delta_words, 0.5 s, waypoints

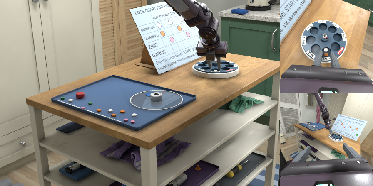R 692 380 1489, -96 23 16, 10 -28 96, 110. L 284 508 1628, 22 84 50, 93 -2 -37, 27. Base. Camera 564, -1 36 93, 100 4 0

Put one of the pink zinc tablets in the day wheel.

R near 1 tipaway 0 L left 75 up 17 near 87 tipnear 12 ccw 26 tipright 3 close 3 B500500500
